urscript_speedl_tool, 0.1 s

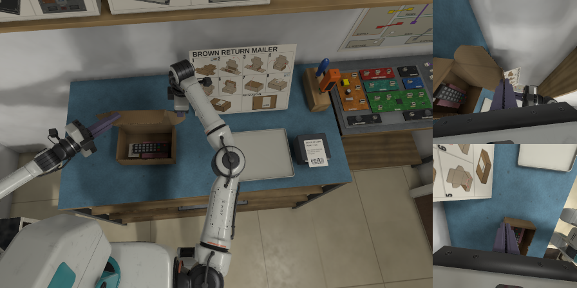R -130 956 488, -13 99 -2, 6 -1 -100, 2. L -352 914 449, 68 22 70, -1 -95 32, 2. Base. Camera 1141, 1 94 35, 100 -1 0

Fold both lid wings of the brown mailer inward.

speedl(in_tool([0.000, 0.000, 0.000, 0.00, 0.00, 0.00]), a=5) # right
rq_move(255) # right
speedl(in_tool([0.002, -0.028, 0.001, -0.70, -0.02, 0.69]), a=5) # left
rq_move(254) # left
set_base([0.000, 0.000, 0.00])
